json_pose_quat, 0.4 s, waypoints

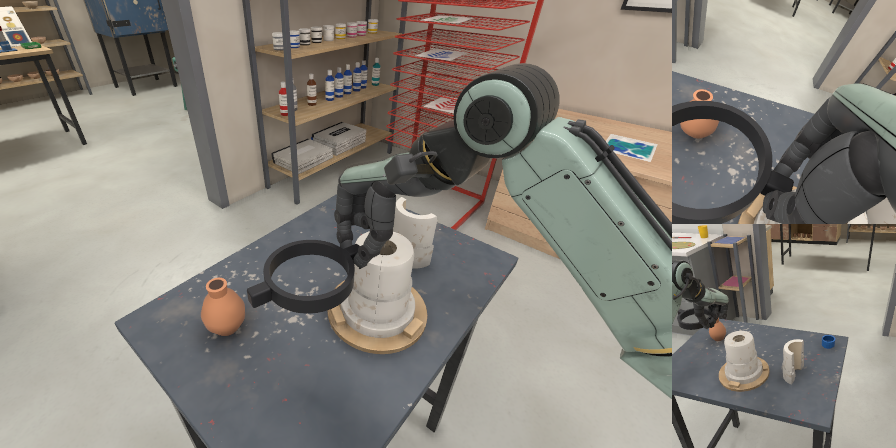R 477 61 1040, 4 21 -98, 98 -19 0, 4, tips 19 39 148, 21 70 150, 8 54 76, -14 52 67. Base. Camera 211 344 1364, 59 -55 -59, -68 -74 1
{"arm": {"position": [0.477, 0.061, 1.040], "rotation": [0.067, -0.766, -0.634, -0.084], "gripper": 0.004, "thumb": [0.019, 0.039, 0.148], "index": [0.021, 0.070, 0.150], "middle": [0.008, 0.054, 0.076], "ring": [-0.014, 0.052, 0.067]}, "base": [0.000, 0.000, 0.000]}

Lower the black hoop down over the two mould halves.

{"arm": {"position": [0.487, -0.100, 1.029], "rotation": [0.070, -0.729, -0.676, -0.077], "gripper": 0.000, "thumb": [0.023, 0.057, 0.143], "index": [0.024, 0.052, 0.144], "middle": [0.008, 0.053, 0.076], "ring": [-0.014, 0.051, 0.068]}}
